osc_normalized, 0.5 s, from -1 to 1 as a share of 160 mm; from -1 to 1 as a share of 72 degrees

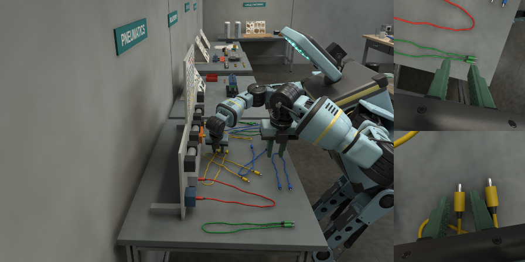R 586 -112 15, -7 -49 -87, -99 15 0, 30. L 407 416 280, 2 -25 -97, -100 -5 -1, 26. Base. Camera 595 1331 761, 6 -91 -40, -100 -6 -2

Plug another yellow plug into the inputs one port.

[0.000, 0.002, -0.003, 0.000, 0.000, 0.000, 1.00, 0.000, 0.000, 0.000, 0.000, 0.000, 0.000, 0.53, 0.000, 0.000, 0.000]
